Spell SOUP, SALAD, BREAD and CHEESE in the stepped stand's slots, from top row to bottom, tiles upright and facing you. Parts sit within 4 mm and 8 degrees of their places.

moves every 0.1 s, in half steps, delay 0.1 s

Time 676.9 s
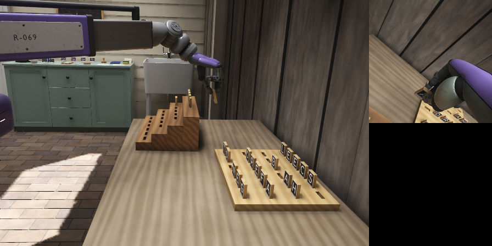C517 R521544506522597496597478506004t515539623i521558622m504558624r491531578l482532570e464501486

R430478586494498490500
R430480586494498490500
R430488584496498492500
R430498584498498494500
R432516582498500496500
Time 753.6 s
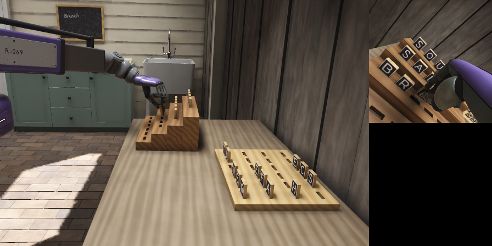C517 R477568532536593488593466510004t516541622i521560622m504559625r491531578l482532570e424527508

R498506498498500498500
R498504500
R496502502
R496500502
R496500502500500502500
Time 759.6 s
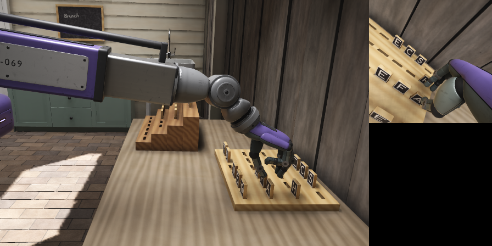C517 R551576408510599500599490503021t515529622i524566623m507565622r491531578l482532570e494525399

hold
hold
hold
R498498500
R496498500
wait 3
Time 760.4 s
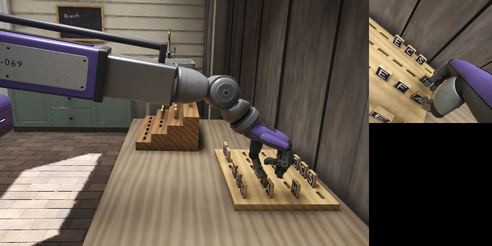C517 R551576408511599500599489503021t515529622i524566623m507565622r491531578l482532570e494525399

R500514498
R500528498
R500528498
R498520498
R498510498
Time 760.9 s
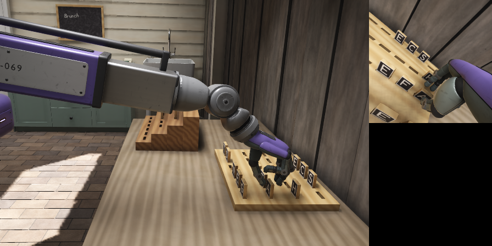C517 R551582408510599500599490503021t515529622i524566623m507565622r491531578l482532570e494530399

hold
hold
Rt501508500i498497500m498497501
Rm498497500
Rt501509500i498497500m498497501
Ri499496499m499496500
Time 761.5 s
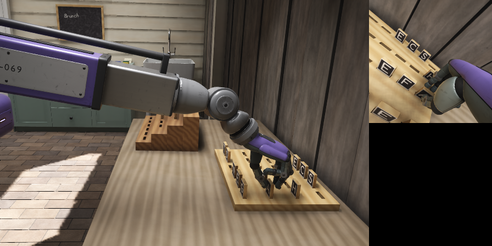C517 R551582408511599500599490503011t516537622i522563623m505562623r491531578l482532570e494530399

Ri499495499
Rm500496500
Rt500502499i500497499m500496500
Rt499504498i500496499
Rm499496500
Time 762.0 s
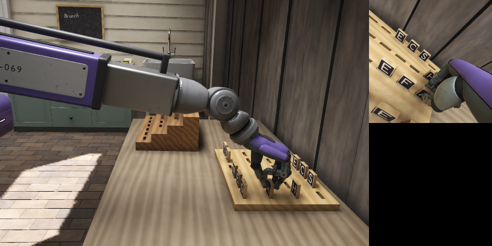C517 R551582408510599500599490503005t516538622i521559622m504558624r491531578l482532570e494530399

Rt499506497m499496499
Rt499508497i500497499m500494498
Rt500510496m501493497
R498496500
R498482500
R498464500
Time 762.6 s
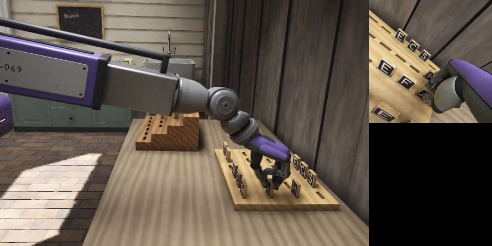C517 R551582408510599500599490503004t515539622i522558622m503557624r491531578l482532570e494529399

R494436506
R486418518
R472416538
R458428558
R448444574500498498500
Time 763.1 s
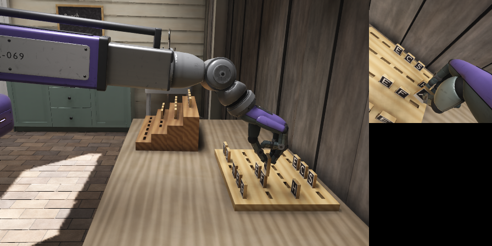C517 R547564414511599500599489503004t516539622i522559622m503556624r491531578l482532570e488513406

R444460582
R440472586500498496500
R438480588498500496500
R438484588498500494500
R440486590498498494500
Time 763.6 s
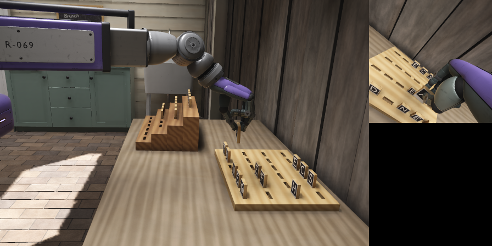C517 R530554440515599498599485504004t516539622i522559622m503556624r491531578l482532570e472508425

R438488590498498494500
R440488588498498492500
R438488588496498492500
R438488588496498492500
R438488590498498492500
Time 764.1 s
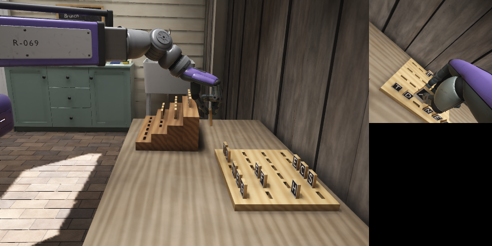C517 R515552462522597495597479506004t516539622i522559622m503556624r491531578l482532570e456508446

R440488588498498492500
R440488588498498494500
R438488588498500494500
R440490588498500494500
R440492588498498494500
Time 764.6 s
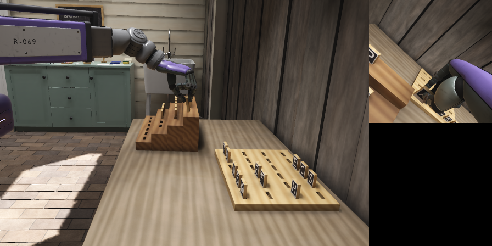C517 R499549487529595493596472507004t516539622i522559622m503556624r491531578l482532570e441508467

R440498588498498496500
R440508588498498498500
R442522586500500498500
R446538580500500498500
R456558562
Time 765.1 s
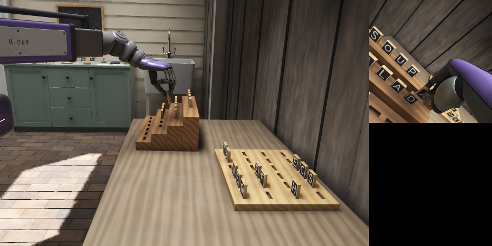C517 R483552511533594491594468509004t516539622i522559622m503556624r491531578l482532570e428513489

R470570542
R484562522
R494544508
R498522500
hold
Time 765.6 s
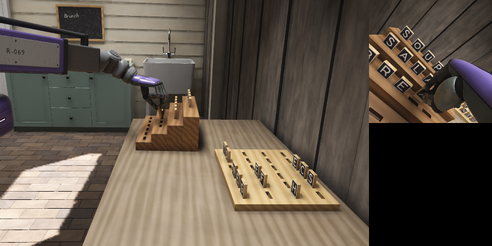C517 R477567520533594491594468509004t516539622i522559622m503556624r491531578l482532570e425525495

hold
R500498498
hold
hold
hold
R502498498
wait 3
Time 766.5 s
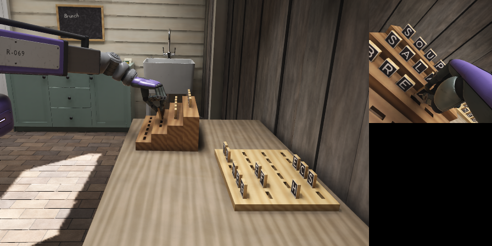C517 R477567520533594491594468509004t516539622i522559622m503556624r491531578l482532570e425525495

R500504498494492498500
R500510498490486496500
R500510498492488496500
R498508498
hold
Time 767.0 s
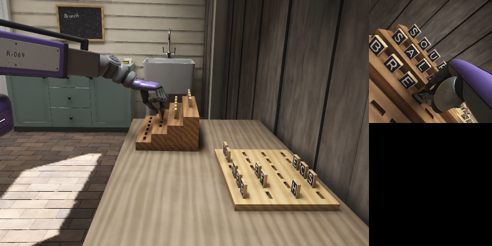C517 R477569519536593489593466518004t516539622i522559622m503556624r491531578l482532570e424527493

R496500502
R494500504
R496500502500500502500
R506502498506502514500
R516504492512502526500
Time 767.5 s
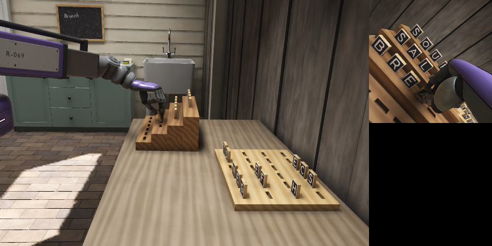C517 R477570520532594490594470517004t516539622i522559622m503556624r491531578l482532570e425526494

R520508488516502530500
R518512488516502528500
R510506490510500518500
R504500494504500506500t498502500m501499498
Rt498503501m501499499
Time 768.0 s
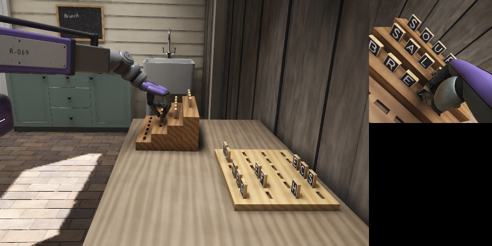C517 R480572519513599500598487514004t516539622i522559622m504557624r491531578l482532570e434523489

Ri499497499
Rt498494500i499504501m501504500
Rt499497498i499503500
Rt500497498i500503501
Rt499494499i500503501m499504500
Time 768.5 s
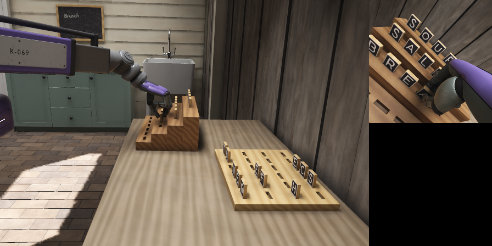C517 R480573518513599499598487513012t514534622i521562622m505560623r491531578l482532570e434523489

Rt499495500
Rt499497500
hold
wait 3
R500482498t502499500i503501500m502502500
R502462496
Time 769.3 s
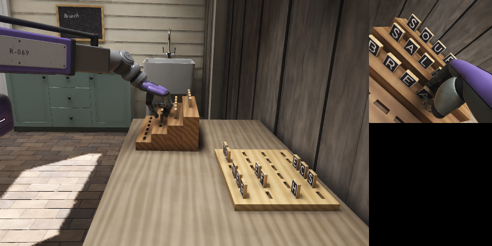C517 R480572518513599499598487513019t513530622i521564623m504564623r491531578l482532570e434522489

R510438486
R524422470
R544432448
R562454428500502500500
R570476420502504500500
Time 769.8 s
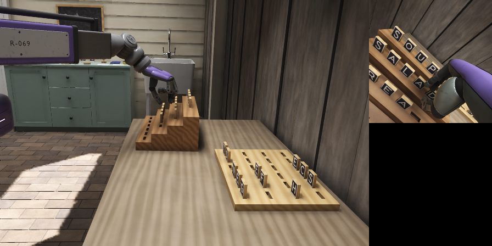C517 R487556510513599500598487513021t515529622i524565623m506565623r491531578l482532570e442508480

R572492416502504502500
R572500416500504502500
R572504416500506500500
R574508414502506500500
R574510414502506500500
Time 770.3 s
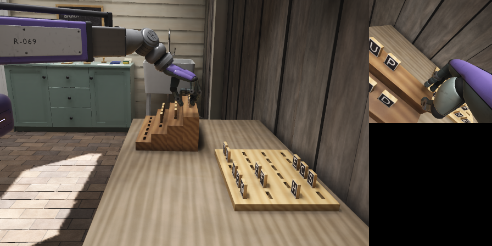C517 R507555488511599500599489509021t515529622i524565623m506565623r491531578l482532570e458508461

R572512416500506500500
R570516418500506500500
R568526420500504500500
R564538424500502500500
R554554436500502500500
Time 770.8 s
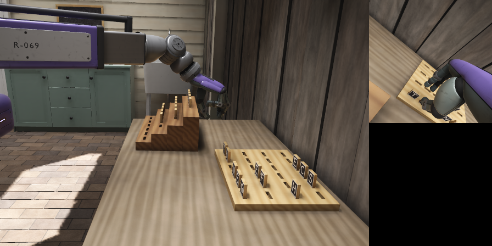C517 R526561466510599501599490505021t515529622i524565623m506565623r491531578l482532570e474514445

R540566450
R522558472
R508542488
R500522496
hold
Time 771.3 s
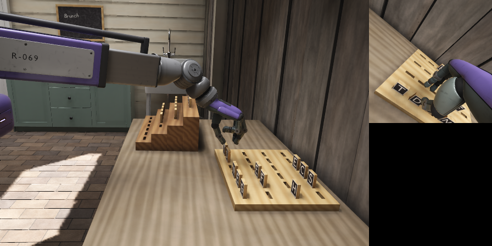C517 R534576457510600501599490504021t515529622i524565623m506565623r491531578l482532570e480525439

hold
hold
hold
R498512498
R496526498
R498528498
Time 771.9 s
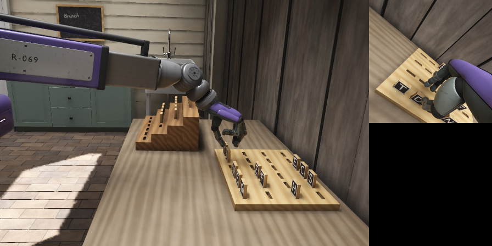C517 R534578457510599500599490504021t515529622i524565623m506566623r491531578l482532570e480527440

R498520498
R498510498
hold
hold
R500498498t501507500i498495499m498496500
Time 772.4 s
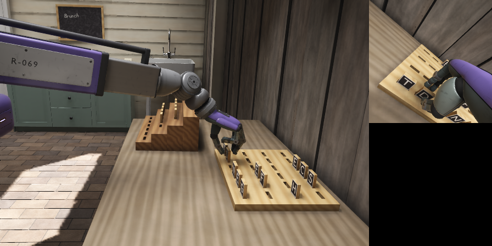C517 R534582457510599500599490504021t515529622i524565623m506565623r491531578l482532570e480530440

Rt501507501
Rt501507500
Rt501506500i499497499m500496500
Ri499497499
Ri500497499m500496500
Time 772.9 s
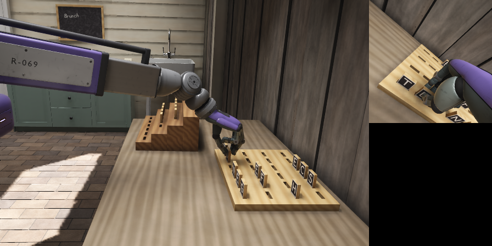C517 R534582457510599500599490504006t516538622i521559622m504560623r491531578l482532570e480530440

Rt500504499i500497499m500496499
Rt500507498i500497499
Rt500509497i500497499m500496500
Rt500511496
Rt500512496m499496499
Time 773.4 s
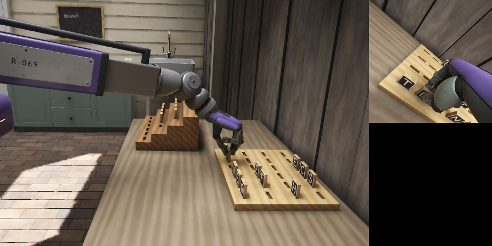C517 R534582457510599500599490504004t516539622i522559622m504558625r491531578l482532570e480530440

Rm500493497
R498496498
R498484498
R498466498
R496440500
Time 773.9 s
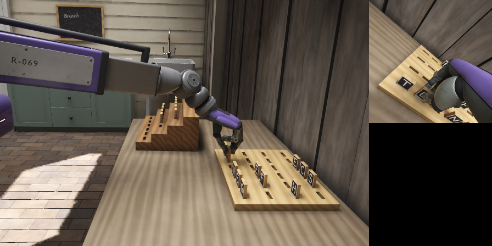C517 R534579457510599500599490504003t516540622i522559622m503558624r491531578l482532570e479527440

R492418506
R478410518500500498500
R462414532498500496500
R444424546498500494500
R434438554496500492500
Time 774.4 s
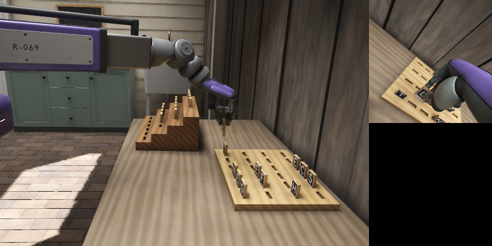C517 R526557464513599500599487504003t516540622i522560622m503557624r491531578l482532570e471510445

R428452560496498490500
R426464564496498490500
R422474566496498490500
R422482566494498490500
R420486566494498490500
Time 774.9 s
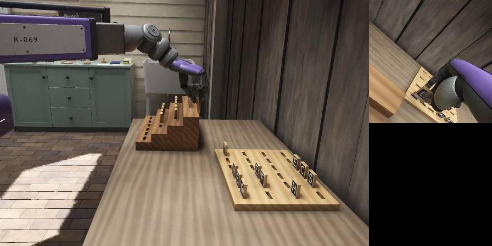C517 R506548482523597495597477506003t516540622i522560622m503557624r491531578l482532570e450505460

R420492568496500488500
R420500568496500490500
R422512568496498492500
R428530562498498494500
R434546556498498496500
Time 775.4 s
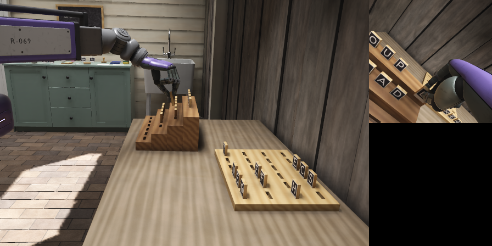C517 R485550500532594491595469508003t516540622i522560622m503557624r491531578l482532570e430510476

R450564542
R470574526
R486562512
R494540502
R498520498
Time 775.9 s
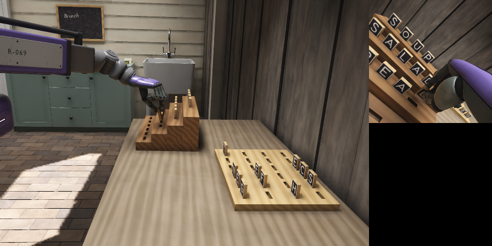C517 R477567507533594491594468509003t516540622i522560622m503557624r491531578l482532570e424524483

hold
hold
hold
R502504496498494500500
R502508496496488502500
R500508496496490502500
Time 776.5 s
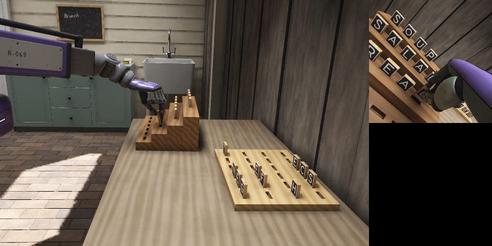C517 R477568507533594491594468512003t516540622i522560622m503557624r491531578l482532570e424525481

R500504498
R498502500
R496500502
R494500504
R496500502502500502500
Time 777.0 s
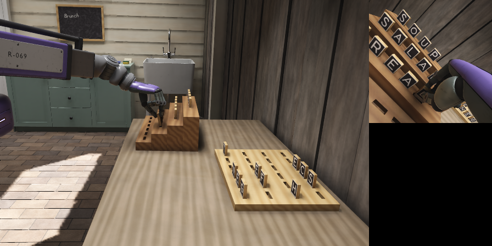C517 R477569507532594490594469516003t516540622i522560622m503557624r491531578l482532570e424526482

R506502498506502514500
R516506492512502526500
R518508488516502528500
R516510486516502524500
R508506492510500512500
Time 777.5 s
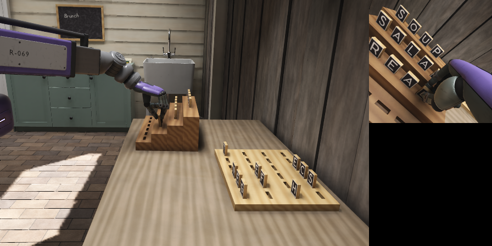C517 R479571506516599499598485512003t516540622i522560622m503557624r491531578l482532570e433522477

R502502496504500504500
hold
hold
Rt498492500i500503500m500504500
Rt498493499i499503500
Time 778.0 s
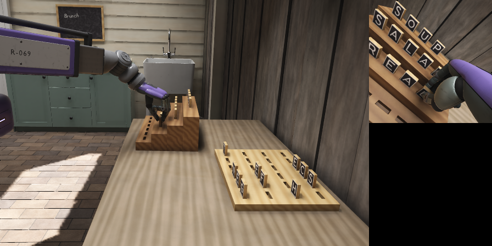C517 R479572506512599502599488512005t516539622i522560622m503558624r491531578l482532570e434522476

Rt499493499i499503500
Rt498491500i500505501m500504500
Rt499496500i500499500
Rt499499500i500497500
Rm501501499
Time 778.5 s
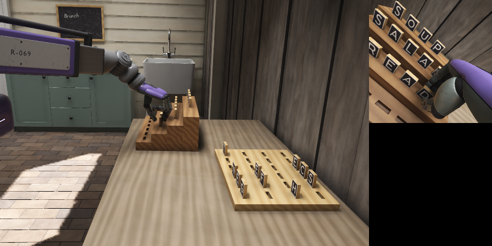C517 R479572506512599502599488511018t513529622i521562622m503564624r491531578l482532570e434522476

Ri500497500
Ri500499500
Ri500501500
Ri500503501
Ri500501500
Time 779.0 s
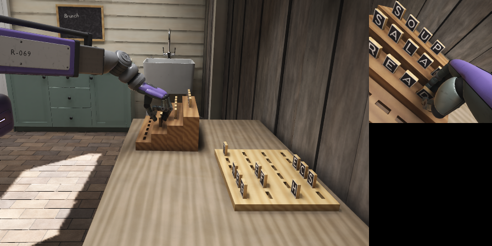C517 R479572506512599502599488511018t513530622i521562623m504564623r491531578l482532570e434522476

Ri500501500
Ri500501500
Ri500500501
R500492498t502499501i503503501m502502500
R500476498t502499500
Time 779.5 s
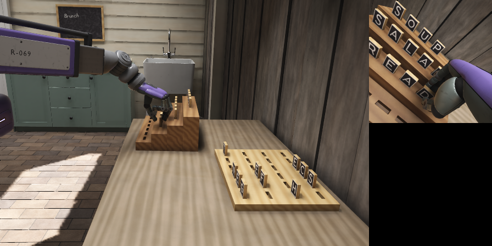C517 R479572506512599502599488512019t514530622i522563623m505565623r491531578l482532570e434522476

R506458494i502502500
R520436484
R538424472
R560438454
R580464442
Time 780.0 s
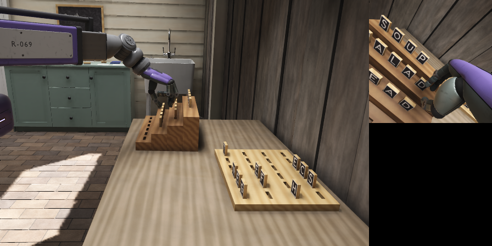C517 R490556499512599502599488512021t515529622i524565623m506566623r491531578l482532570e440509471

R590486434
R592498434500502498500
R590506434500504498500
R590510434500504500500
R590512434
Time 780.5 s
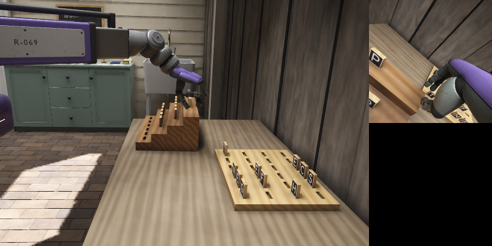C517 R512556483511599502599489510021t515529622i524565623m506566623r491531578l482532570e461509458

R590512434500504500500
R590512432
R590512434500504498500
R590512434498504498500
R588510434498504500500
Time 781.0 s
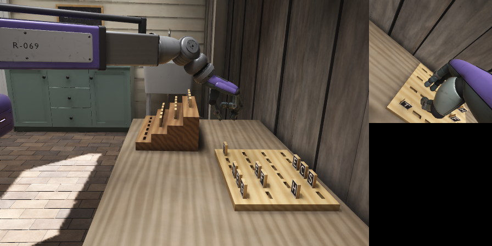C517 R540561464511599501599489507021t515529622i524565623m506566623r491531578l482532570e483512446

R590510432500504500500
R590510434
R588510436500502498500
R590512434500504500500
R590514434
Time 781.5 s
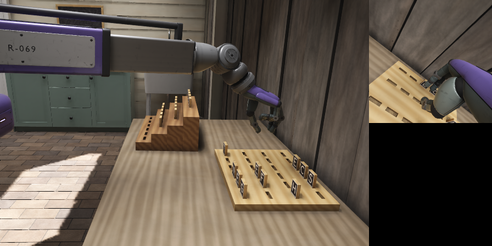C517 R562564448510600501599490504021t515529622i524565623m506566623r491531578l482532570e506515433

R584520436
R576532440
R562542452
R538542470
R514534488
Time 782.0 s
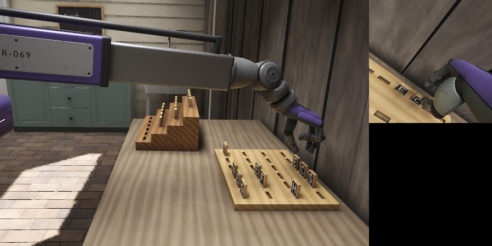C517 R581574435510600501599490504021t515529622i524565623m506566623r491531578l482532570e524523422

R502516496
hold
hold
R498498498
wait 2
R496496498
hold
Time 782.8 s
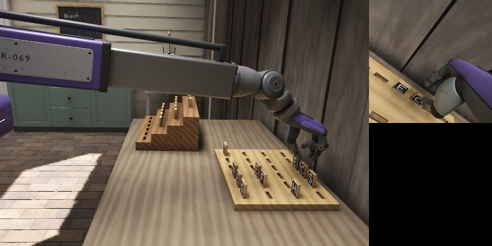C517 R581576434510599501599490504021t515529622i524565623m506566623r491531578l482532570e525526422

hold
hold
R498514498
R498528498498500498500
R498528498
R498518498500500500500
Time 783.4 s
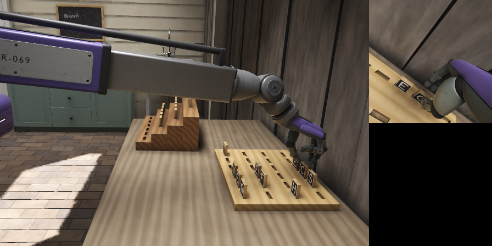C517 R581580434511599500599489504021t515529622i524565623m506566623r491531578l482532570e524530422

R498508498
R498502498
hold
hold
Rt501507500i498497499m498497500
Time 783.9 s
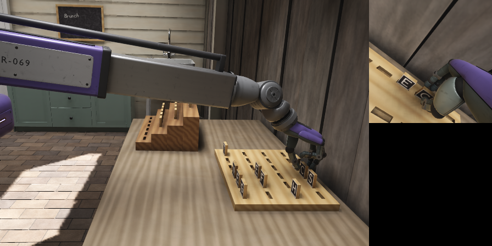C517 R581582434511599500599489504021t515529622i524565623m506566623r491531578l482532570e524531422

Rt500507501i498497500
Rt500507500i498497499m498496500
Rt501506500i499497499m499496500
Rt501504500i500497499
Ri500497500m500496500
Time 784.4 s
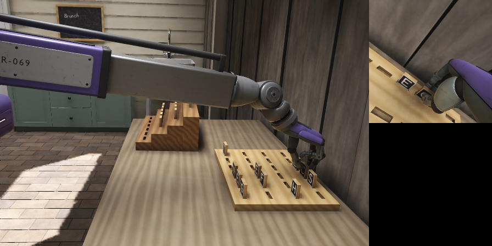C517 R581582434511599500599489504007t516539622i521560622m504560623r491531578l482532570e524531422

Rt500502500i500497500
Rt500504499i500497500m500496500
Rt500506498i500497499
Ri500496499m501496500
Rt499507497m501496499
Ri499497499m501494498
R498494498t499507497m500492497
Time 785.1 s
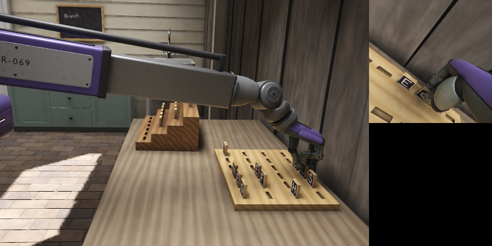C517 R581582434511599500599489504004t515539622i522558622m504558624r491531578l482532570e524531422

R498480498
R498460498
R492434504
R484412514
R468412530
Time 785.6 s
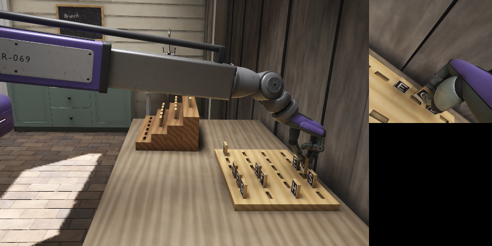C517 R580572435511599500599489504004t516538622i521558622m504556624r491531578l482532570e523520423

R452420546
R440436560
R432450568
R428462570500500498500
R426470572
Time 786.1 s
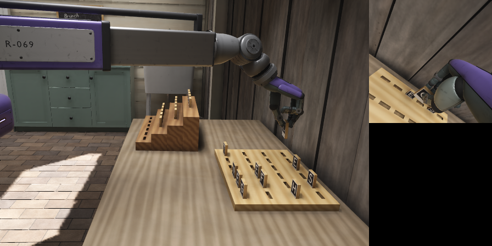C517 R566554450511599500599489504004t516538622i521558622m504556624r491531578l482532570e507507437

R426476574500500498500
R426480574498500498500
R426482574498498496500
R424482576498498496500
R424482576498500496500
